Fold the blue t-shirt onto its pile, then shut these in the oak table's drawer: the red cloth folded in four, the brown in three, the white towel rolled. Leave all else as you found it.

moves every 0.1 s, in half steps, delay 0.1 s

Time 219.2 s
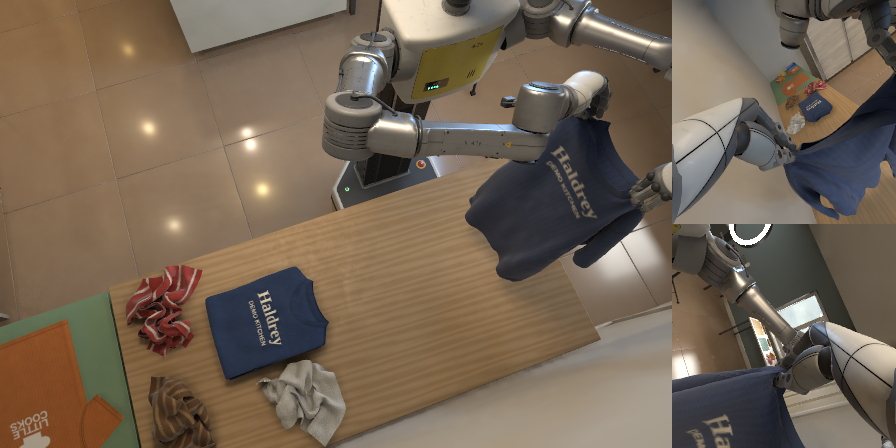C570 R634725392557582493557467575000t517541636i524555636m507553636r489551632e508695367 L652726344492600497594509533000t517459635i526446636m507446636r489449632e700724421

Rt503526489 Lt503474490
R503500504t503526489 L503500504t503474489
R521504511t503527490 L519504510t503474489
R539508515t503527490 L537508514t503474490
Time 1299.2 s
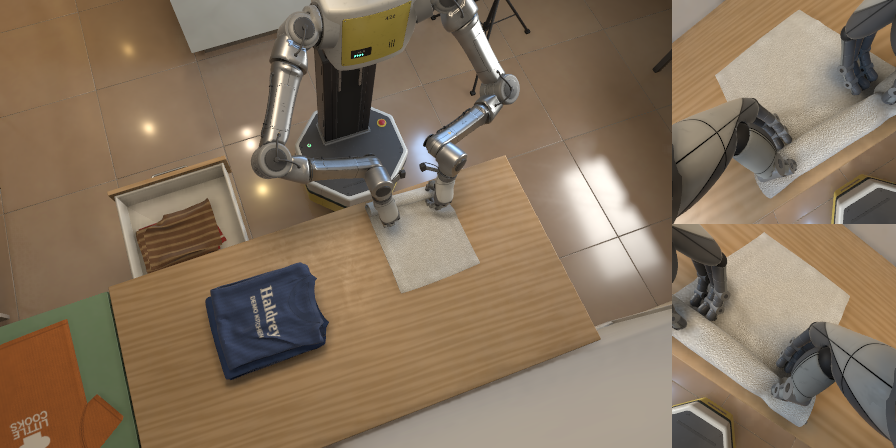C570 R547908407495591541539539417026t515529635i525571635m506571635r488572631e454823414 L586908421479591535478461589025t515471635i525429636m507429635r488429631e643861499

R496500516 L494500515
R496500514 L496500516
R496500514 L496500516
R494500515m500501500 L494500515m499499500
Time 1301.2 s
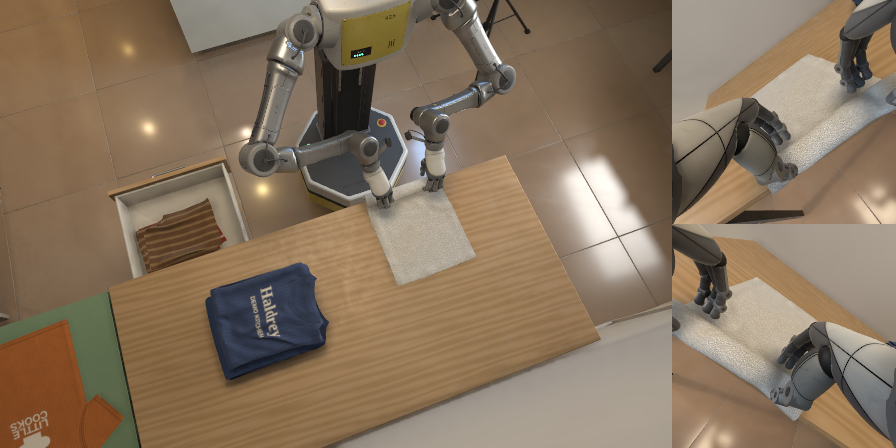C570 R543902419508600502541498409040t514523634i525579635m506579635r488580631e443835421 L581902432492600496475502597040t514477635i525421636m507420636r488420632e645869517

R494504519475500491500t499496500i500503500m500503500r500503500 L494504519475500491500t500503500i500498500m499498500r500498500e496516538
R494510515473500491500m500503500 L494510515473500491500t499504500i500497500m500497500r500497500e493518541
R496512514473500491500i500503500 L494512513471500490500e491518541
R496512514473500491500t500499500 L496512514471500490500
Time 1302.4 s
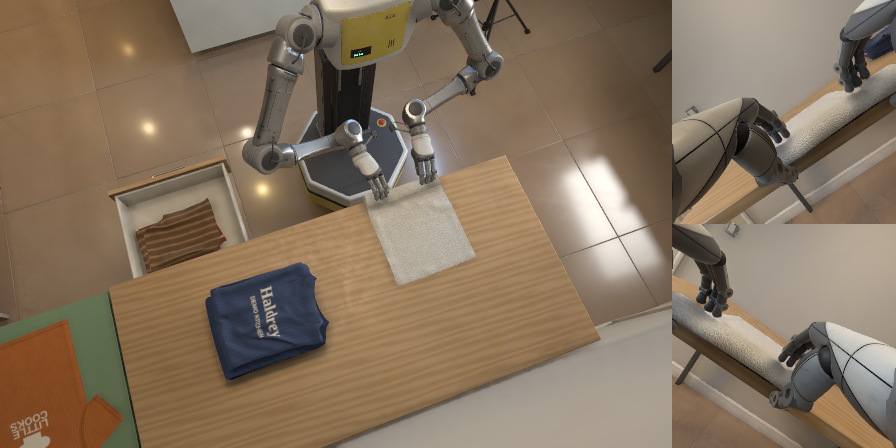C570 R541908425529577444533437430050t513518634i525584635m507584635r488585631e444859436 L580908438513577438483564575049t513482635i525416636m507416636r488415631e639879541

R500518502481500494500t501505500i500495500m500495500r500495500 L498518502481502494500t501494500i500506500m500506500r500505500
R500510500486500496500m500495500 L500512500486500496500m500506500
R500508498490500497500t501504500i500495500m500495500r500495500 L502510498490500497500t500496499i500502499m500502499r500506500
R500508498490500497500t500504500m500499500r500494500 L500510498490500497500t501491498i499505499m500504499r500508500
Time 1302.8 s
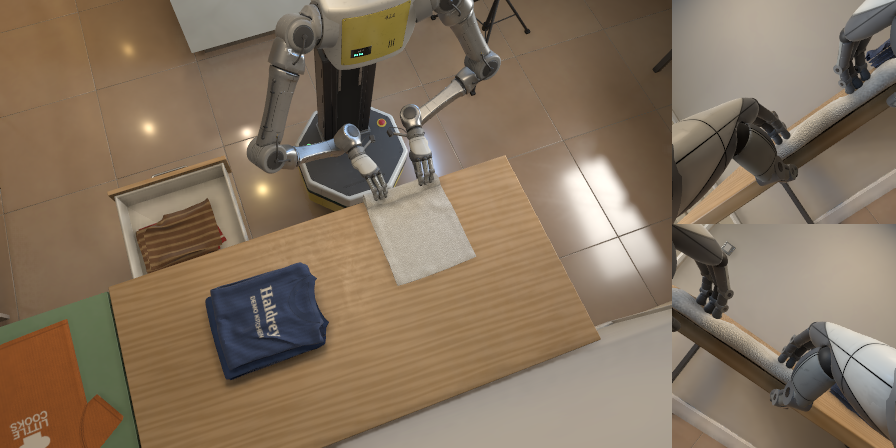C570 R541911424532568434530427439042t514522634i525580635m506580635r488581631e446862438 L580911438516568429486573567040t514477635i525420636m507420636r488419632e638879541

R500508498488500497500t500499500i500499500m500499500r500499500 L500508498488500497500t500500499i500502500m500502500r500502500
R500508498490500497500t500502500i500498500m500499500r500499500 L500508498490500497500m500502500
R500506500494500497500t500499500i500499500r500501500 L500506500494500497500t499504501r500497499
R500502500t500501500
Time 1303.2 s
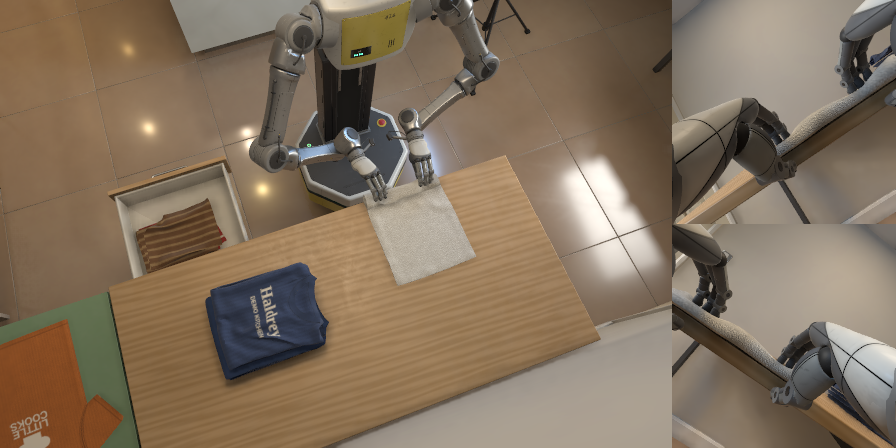C570 R542913423534562429529422445038t514523634i525578635m506578635r488578632e447864440 L580913437517562424488578561036t515474633i525422635m507422636r488423632e637880540

Lr501499500
Lm499502499
Rt500501500i500498500m500498500r500498500 Lt500498500i500502500m499503500
R500500504494500497500i500499500m500499500r500496500 L500500502494500497500m500501500r500504500
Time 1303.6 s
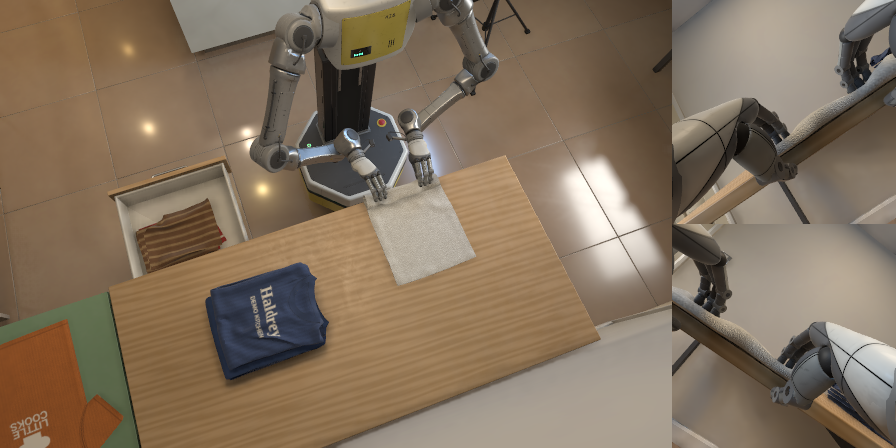C570 R542913423534561429528421445037t514524634i525577635m506578635r488578632e447864440 L580913437518561423488579560037t514476634i525422636m506422635r489421631e636880540

R497500506486500496500t500506499i500496499m500498499r500494500 L500502504488500497500t501491498i499505499m500503499r499507500
R497502508484500496500t500501500i500499500m500499500r500499500 L499502506486500496500t500498500i500503500m500503500r499502500
R499502508485500494500t501503500i500496500m500496500r500499500 L497502508485500494500t500497499i500503499m500502499r500503500
R497500506485500494500t500503500i500496500m500496500r500496500e516508504 L497502506485500494500t500493499i500506499m500503499r500504500
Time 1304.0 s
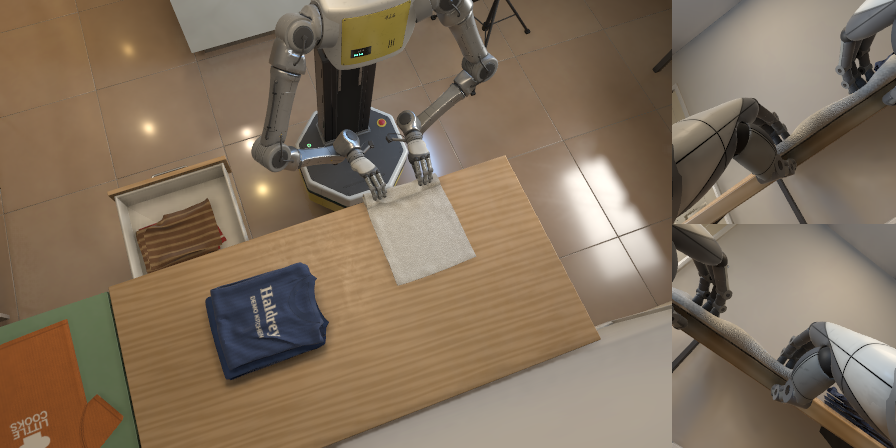C570 R541913424536553423526416453033t515527634i525576635m506576635r488574632e449866442 L580913437519553418491584553031t515471634i525424636m506423636r488425632e636881540

R500498504483500494500i500495500m500495500r500494500 L500500504485500494500t500500501i500503500m500503500r500504500
R500496502483500494500t501504500i500494500m500495500e507514513 L500498502483500494500t500499501i500504500m500504500r500505500
R500498502485500494500i500495500m500495500r500496500e495520522 L500498502485500494500t500500501i500504500m500504500r500505500
R500498502t500503501i500494500m500495500r500494500 L500496502490500497500t501496500i500505500m500505500r500506500
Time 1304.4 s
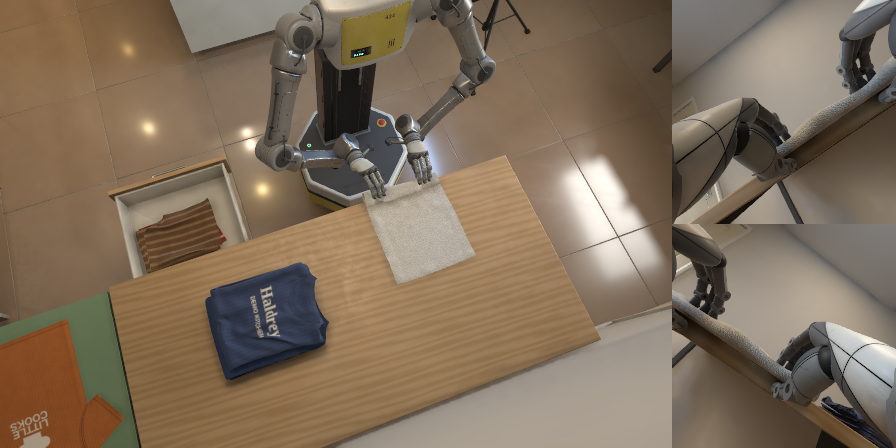C570 R541913424538542417522409464023t515531634i525571636m506570635r488569632e451868443 L580913438522541412495591541026t515469634i525427635m506426635r489429632e634882538

R500496502t500503501i500493500m500495500r500494500 L500496502498500500500t501496500i500505500m500505500r500506499
R500496502502500502500t501504500m500495499r500494499 L500496502504500500500t501496500i500506500m500505500r500507499
R500496502504500502500t501506499i500492499m500494499r501493499 L500496502504500500500t501496500i500506500m500506500r500506499
R498496502504500500500t501507500i500491499m500494500 L500496502504500502500t501496500i500507499m500506499r500506500
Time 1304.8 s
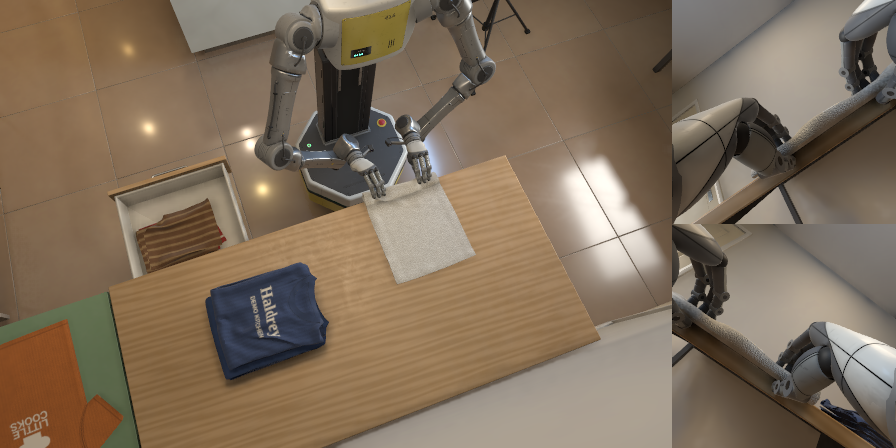C570 R542912424538541417522409465016t516534635i525566637m506565635r488563632e450870445 L580912438522541411495591541017t516465634i525432636m506431636r489435632e634882537

R498496500504500500500i499491499r500495500 L500496502504500502500t501496500i500508499m500506499r500506500
R500496500t501506500i499496499m500494500r500495500 L500496502t501496500i500508499m500507499r500506500
R500496500t500501499m500493499r500494500 L500496500502500500500t501495500r500507499
R500492500511500505500m500492498r500493499 L500494500512500503500t501494499i499508499m500506499r500508499
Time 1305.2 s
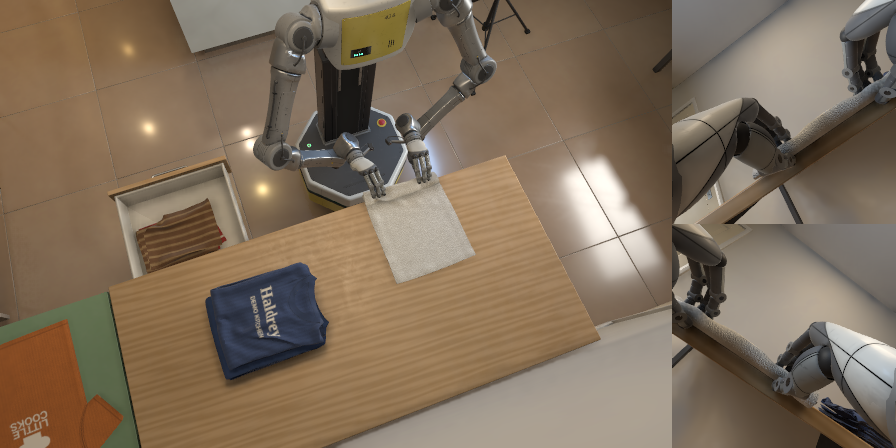C570 R541911424538543418522410463011t516535636i526564637m507561637r489558632e449869445 L580911438521542412494590542010t516463635i526437636m507436636r489439633e634881538

R500488498523500509500m500492499 L500488500523500509500t500497499i499503499m500507499r500508499
R500484498527500509500m500492499r500495499 L500486500529500510500m500507499
R500484498529500510500t501508498i499495498m500497498r500498499 L502486498529500510500m500508499r500503498e513492510
R500484498529500510500t502518495i498491497m499495496r500498499 L502484498529500511500t501491498i499505499m500503498r500503498e512492503
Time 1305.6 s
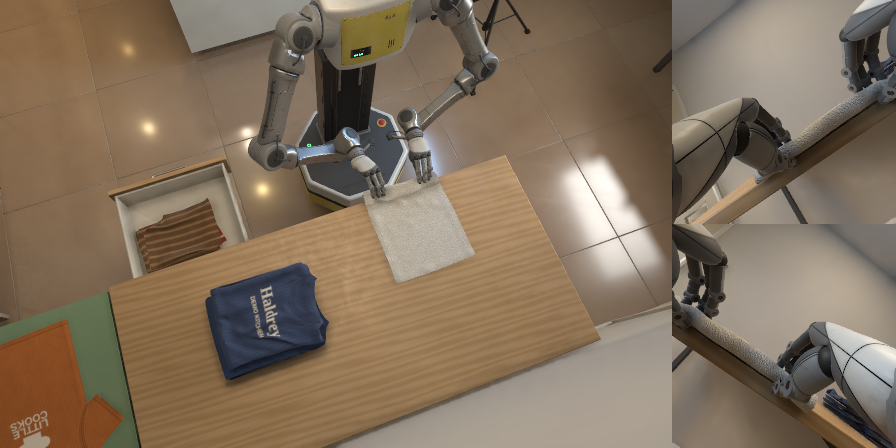C570 R542909424534561428528420446010t515532635i525561636m507556637r489553632e444865442 L580909437518560422489580559010t516465636i525439636m507440637r488444633e637880541

R500484498529500510500t503526492i498487495m499493495 L500484498529500511500t502482495i498509497m499505497r500503498e508494503
R502484498529500510500t503527491i498486495 L500484498529498510500t503474491i498513495m499507495r500504498e504496498
R500484498529500510500t503526491 L500484498529498510500t503473490i498513495r500504498
R500486498527500509500t503526491 L502486498529500510500t503474490
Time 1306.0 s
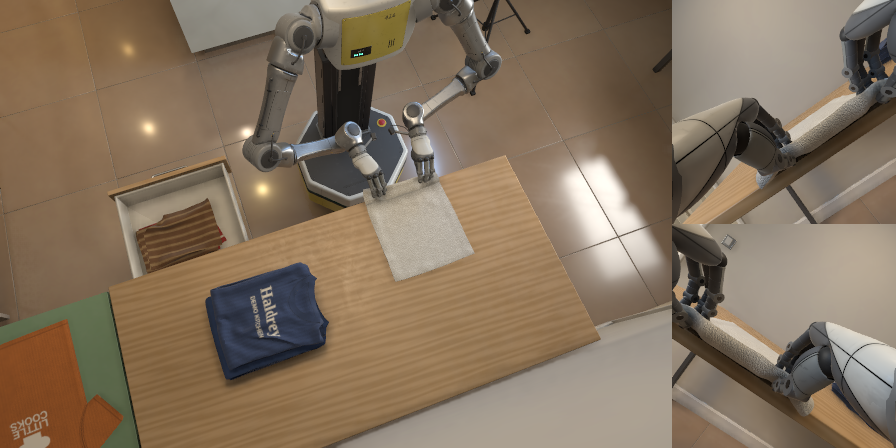C570 R542907424530576442533435432007t516535635i526559635m507557636r488553632e442861439 L580907437513576436483566574006t516463635i525442635m506440636r488446631e638879541

R500486496527500509500t503526491e494474479 L502488496529500510500t503474491
R503488494529500510500t503526491m499492496e499470476 L503488494527500509500t503474491
R503488492529500511500t503526490e499470478 L501486494527500511500t503474490
R503488494527500509500t503527490e501470478 L503488494529500510500t503474490m500508497
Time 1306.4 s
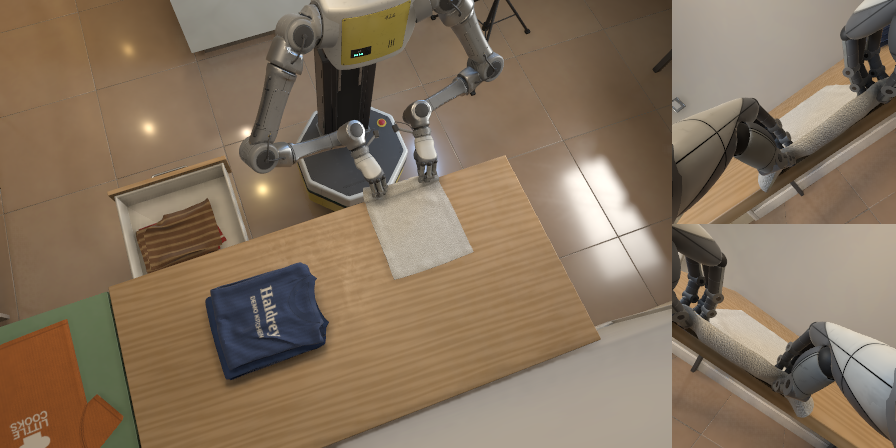C570 R542906423524589460537454420006t516535635i526558635m506556636r488553632e440855435 L580906436507588454479547586005t516463635i525443635m506440635r488447631e640878538

R500488496527500509500t503527490 L503488494529500510500t503474490
R501488494529500510500t503526491 L501488494527498509500t503474490
R503488494529500510500t503527491 L501488494527498509500t503474490
R503488494527500511500t503527491 L503490494529500510500t503474490e512482453
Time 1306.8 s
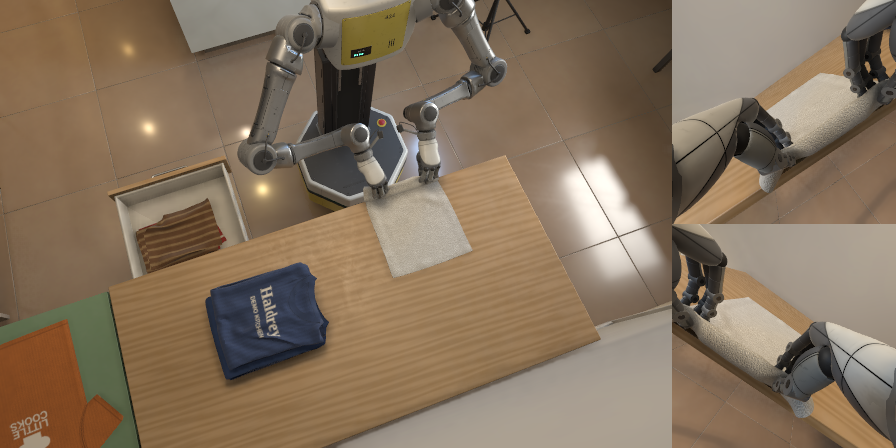C570 R542904422517597480540475412006t516535635i526558635m506556635r488553632e440849431 L580904435500596474476525594005t516463635i525444635m507441635r488447631e641876530

R503488494527500511500t503527491m500492497 L505488495529500510500t503473490
R503492492527500509500t503527490e509460473 L505492495527500509500t503473490
R503494492527500509500t503527490 L503494492527500509500t503473490
R501496492527500509500t503528490i497488495m499492496 L503496492527500507500t503473490
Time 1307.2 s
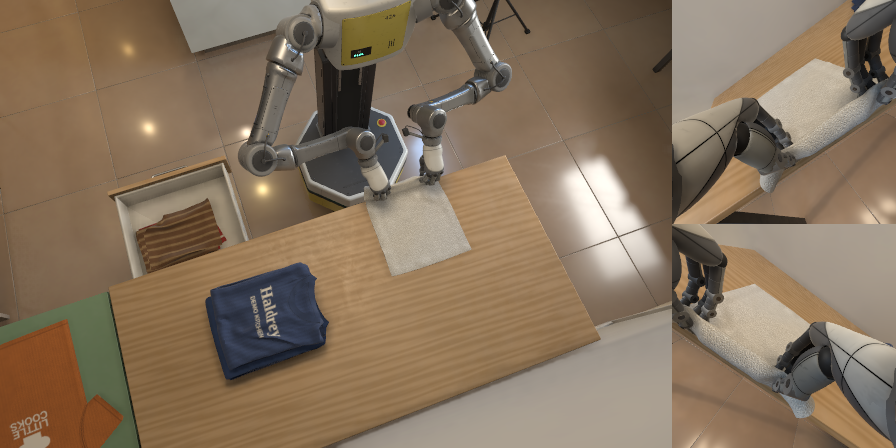C570 R543903421508600503541499409006t516534635i525557635m507556636r488553632e442839424 L581903435491600498475500597004t516463635i525444635m507441635r488448631e643871520

R501494490525500509500t503528490 L503494490525500507500t503473490
R503496490525500509500t503528490 L503496490525500509500t503473490
R503496490527500509500t503528490 L503496492525500509500t503473490
R503496490527500509500t503528490 L503496492525500509500t503473490
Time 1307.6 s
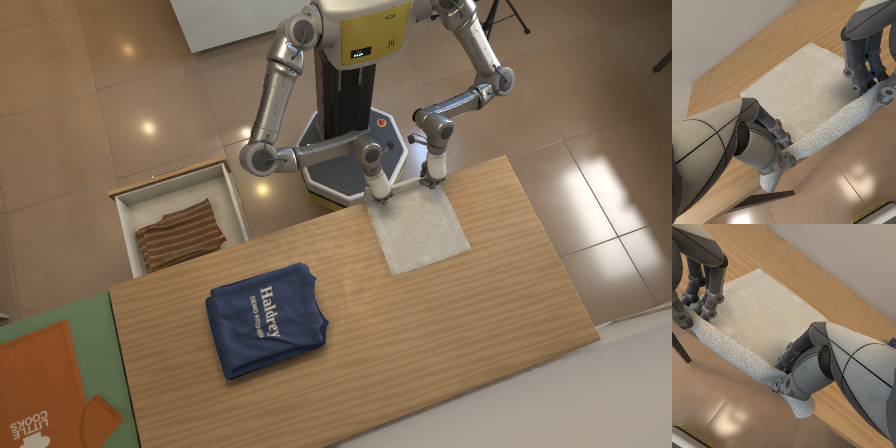C570 R543903420502598520541518410006t516534636i525557635m506555635r488553632e444834421 L581903433486598515476482595004t516463635i525444635m507441635r488448631e643869514

R503496490525500509500t503528490r500498500 L503498490525500509500t503473490
R503498492525500509500t503528490e522466481 L505498491525500509500t503473490e501478462
R503498492525500509500t503528490 L505498493527500509500t503473490
R503500488527500511500t503528490 L505500489527500509500t503473490i498510496
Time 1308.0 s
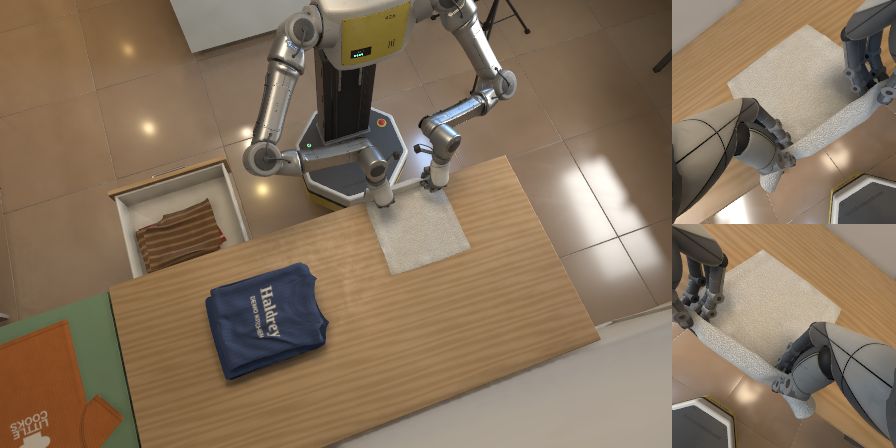C570 R544902419496592539539538416006t516534636i525557635m506555635r488553632e447827417 L582902432479592533478462590004t516463635i525445635m507441635r488448630e643865506

R504502484527500511500t503528490 L506502487527500509500t503473490
R504504484527500509500t503528490 L506504487527500509500t503473490
R504506486529500510500t503528490 L506506485527500509500t503473490
R506506485529500511500t503528490 L506506487529500510500t503473490
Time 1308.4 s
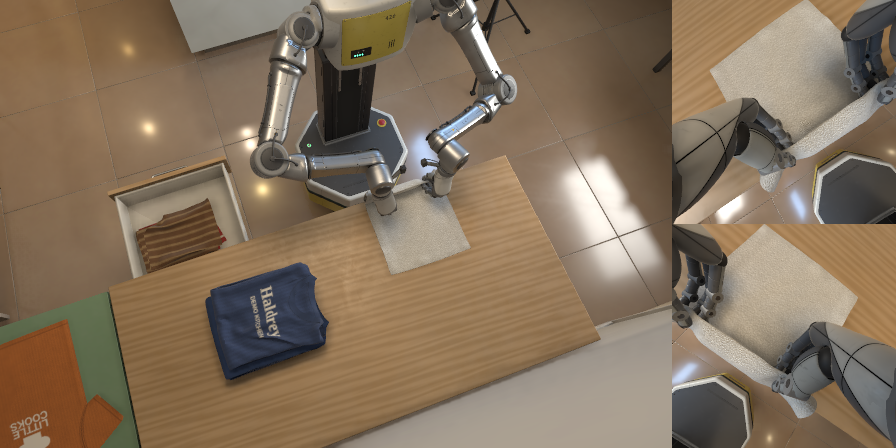C570 R544903416488579560535560428006t516534636i525557635m506555635r488552632e455822413 L583903429472579554482440578004t516464636i525445634m507441635r488448630e640861497

R506506487527500511500t503528490 L506506487529500510500t503473490
R504508486525500509500t503528490 L506508485525500509500t503473490
R504508486523500509500t503528490 L504510486523500509500t503473490
R506508487523500509500t503528490i498489496 L506510487521500507500t503473490e485476460
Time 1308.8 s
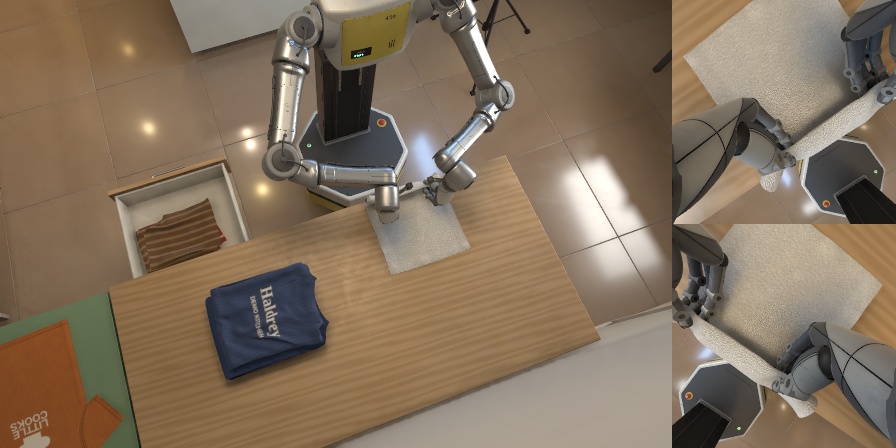C570 R545905413484566573530574440005t516534636i525557635m506555635r488552632e461823412 L584905426467566568487426565004t516463636i525446634m507441635r488448630e637859490

R506510487521500509500t503528490 L506508487521500507500t503473490e491464457
R503506492513500506500t503528490 L505504493514500504500t503473490e494474469
Rt503528490 L502500498t503473490e497490488
R498498502500500500500t503528490 Lt503473490
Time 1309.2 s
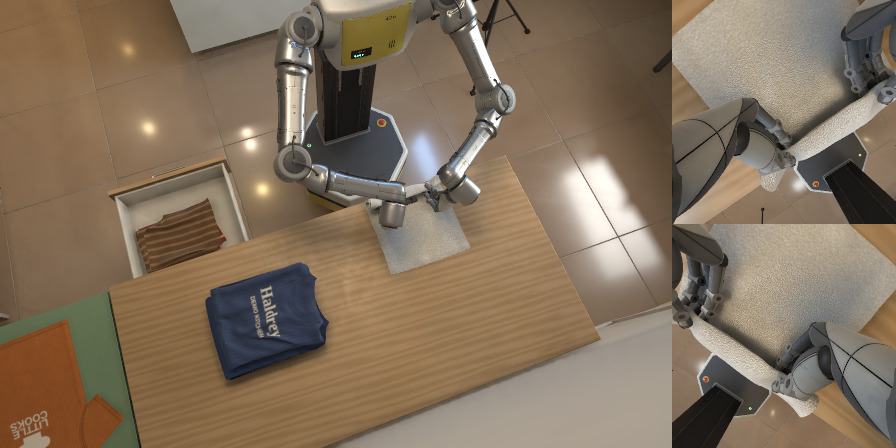C570 R546906411481555581527583451005t516534636i525556635m506555635r488552632e469825412 L584906424464554576490417555003t516463635i525446634m507442635r488448630e635854483

Rt503528490 Lt503473490
R500498502t503528490 Lt503473490
Rt503528490 Lt503473490
R500500498t503528490 L502500496t503473490
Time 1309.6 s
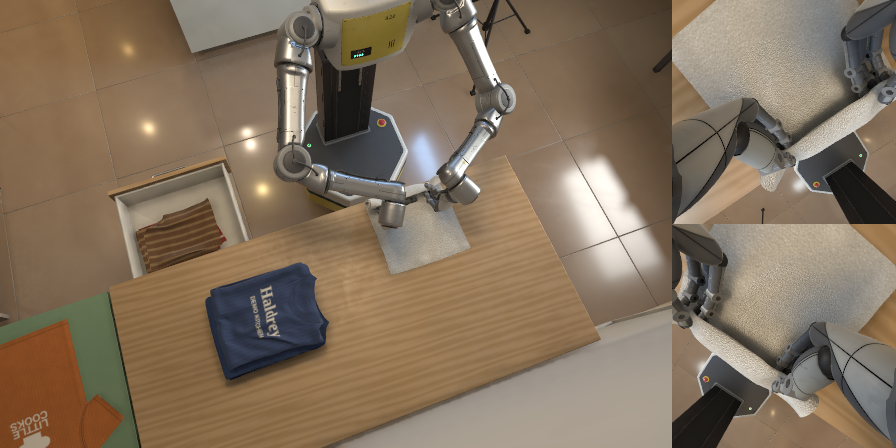C570 R546906411481555581527583450005t516534636i525556635m506555635r488552632e469825412 L584906424465555576490417555003t516463636i525446634m507442635r488448630e635853483

R501500494t503528490 L503500490t503473490
R503500492t503528490 L503500488t503473490
R503500490t503528490 L505502489t503473490
R503498494492500497500t503523492i498493497m501496498r500502500 L503498494492500497500t503478492i498505497m499504498r500498500
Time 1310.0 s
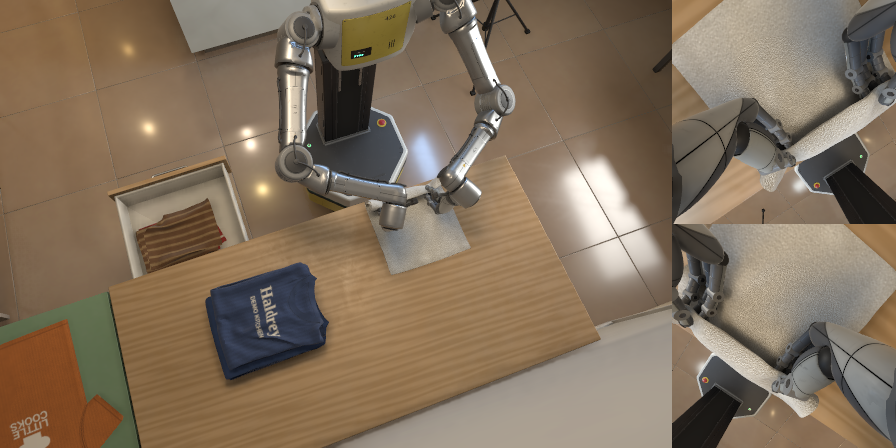C570 R547906409481555581527583450005t516534636i525556635m506555635r488552632e471825412 L585906422465555576490417555003t516463636i525446634m507442635r488448630e634853482

R500494500485500494500t501512496i499501499m501503499r500508500 L500494500483500494500t501489497i499497500m500499500r500492501
R498492504481500494500t501504498i500507500m501509500r500512499 L500494504479500493500t500498499i500491501m500495501r500488501
R498494504481500494500t500502499i500507500m500508500r500510499 L500494504481500494500t500500499i500492501m500495500
R500496502481500492500i500505500m499506500r500507499e480490500 L498496502481500494500t500501499i500494501m500496500
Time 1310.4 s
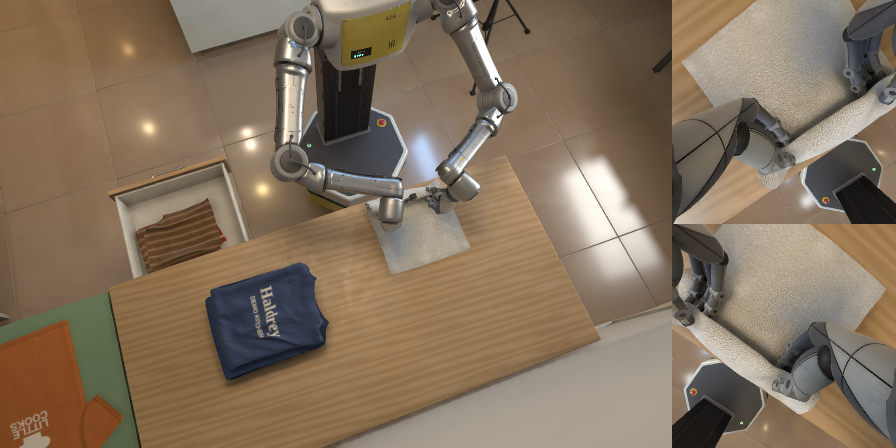C570 R547906408483565574530575441010t516536635i525562635m507562635r488562631e467824412 L586906421467565568486425565008t516462635i525439635m507438636r488439631e637853484

R500496500479500491500t500501500i499503500m499504500r500502500 L500496502481500494500t500499499i500498500m500499499r500499500
R500496502477500491500t500498499i499505500m500504500r500504500 L500496502477500493500t500502499i500498500m500497500r500497500
R498496504475500491500t500497499 L500496504473500491500t500503500i500498500r500497500
R500496504473500491500i500501500m500501500 L500496504473500491500t499504500
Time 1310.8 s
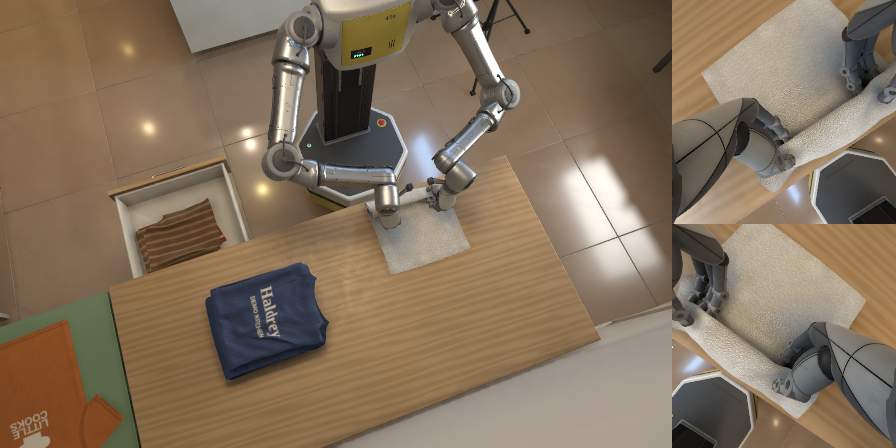C570 R547906408487577562534562429017t516535634i524568635m506568635r488567631e462822412 L586906420471578556483438577013t516464634i525435635m507434635r488435631e640855489

R500496502473500491500t500499500 L500496504473500491500
R500496502473500491500t500499501i501500500r500499500 L500496502473500491500t500501500
R500498502473500491500t500502500i500499500m500499500r500497500 L500498504473500491500i500498500m500499500r500498500
R500498502475500491500t500501500i500501500m500501500r500499500 L498496504475500493500t499504500i500495500m500495500r500495500
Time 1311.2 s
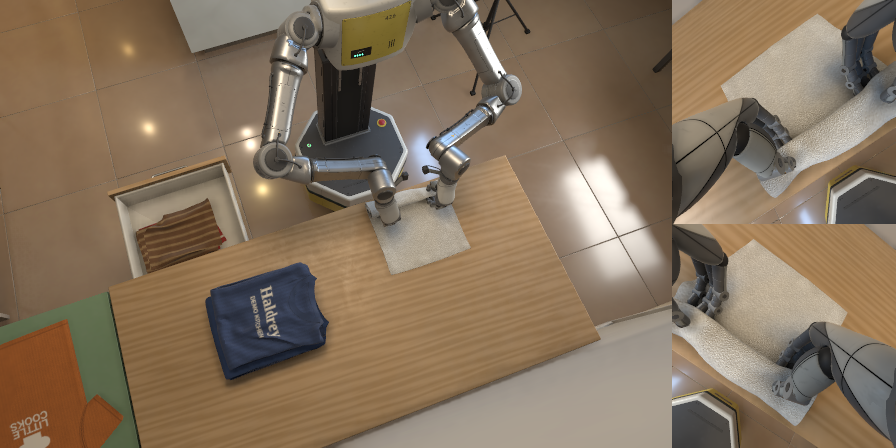C570 R548906407493589544538543418020t516533634i525569635m506568635r488568631e456823414 L586906420478590539479457588018t516467634i525433636m506433635r488433631e643858495

R500498502477500491500t499497500i500503500m500503500r500503500 L498498504479500493500t499506500i500494500m500495500r500494500
R498498504479500491500t499494500i500505500m500506500r500507500 L500498502479500493500m500496500
R498498504479500491500 L500498502479500493500t500502500
R500498502479500491500e487520510 L498498504479500493500
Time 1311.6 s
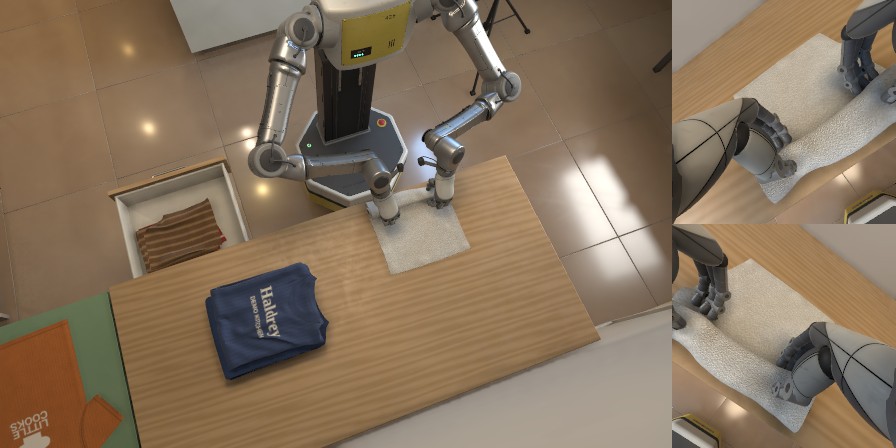C570 R548905406499596528540526412027t515529634i525572635m506572635r488572631e451828416 L586906419483596522477474594029t515472634i525427636m506428636r488427631e644861501

R500498502479500491500i500501500 L500500504479500491500
R500500502487500494500 L500498502487500494500
hold
R500500502
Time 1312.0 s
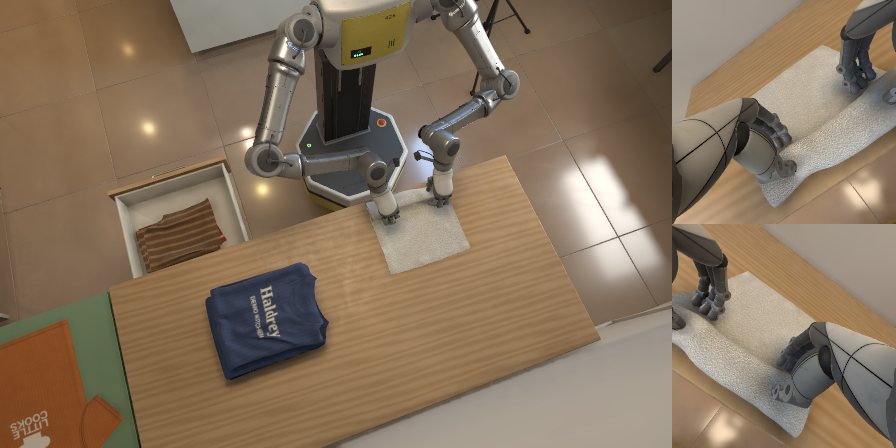C570 R548905406504599516541513410030t515528634i525574635m506574635r488574631e448832418 L586905419487599511476487596029t515472634i525427636m507427636r488427631e645863506

L500500502t500499500
hold
Rt500498500i500501500m500501500r500502500 Lt500501500i500499500m500499500r501499500
R500502500508500503500 L500502500508500503500t500502500i500498500m500498500r501498500
R500506496519500508500t500499500 L502506498519500506500r500498500
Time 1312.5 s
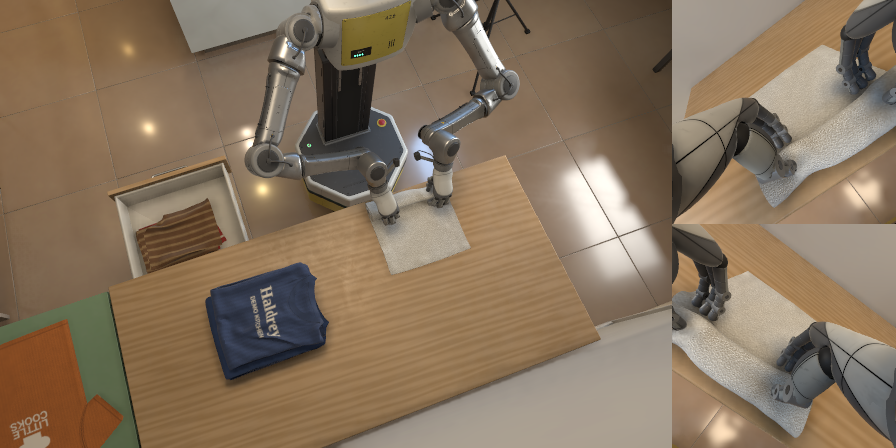C570 R548906406504599516541513410030t515528634i525574635m506574635r488574631e448832418 L586906419487599511476486596028t515472634i525427636m507427636r488426631e645863506

R503506494523500509500 L502506496523500509500t500502500
R503502494525502509500 L503504494523500509500e498480468
R500502498525502509500 L502504496523500509500
R500502500523500509500e524476487 L500502498523500509500
